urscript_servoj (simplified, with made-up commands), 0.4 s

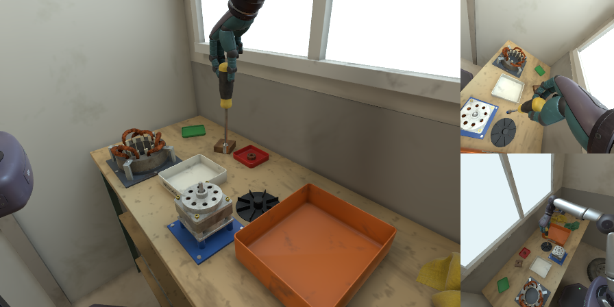R joints 48 51 47 52 1 92 -94, 583 -170 1212, -2 -1 -100, 14 99 -1, 23, tips 14 24 126, 22 62 123, 3 63 128, -10 40 66, -22 39 60. Torso joints 800. Base. Camera 221 -652 1360, 51 69 -51, 78 -62 -5
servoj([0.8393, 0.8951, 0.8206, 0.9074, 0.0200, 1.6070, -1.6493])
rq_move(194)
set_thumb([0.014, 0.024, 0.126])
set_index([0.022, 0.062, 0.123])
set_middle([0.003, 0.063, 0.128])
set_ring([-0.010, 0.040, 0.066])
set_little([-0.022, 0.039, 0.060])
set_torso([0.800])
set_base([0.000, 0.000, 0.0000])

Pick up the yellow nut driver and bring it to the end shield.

servoj([0.9170, 0.8395, 0.9077, 1.0727, -0.0640, 1.8166, -2.0536])
rq_move(234)
set_thumb([0.016, 0.047, 0.120])
set_index([0.021, 0.052, 0.119])
set_middle([0.004, 0.054, 0.124])
set_little([-0.021, 0.039, 0.059])
set_base([0.000, 0.000, -0.0001])
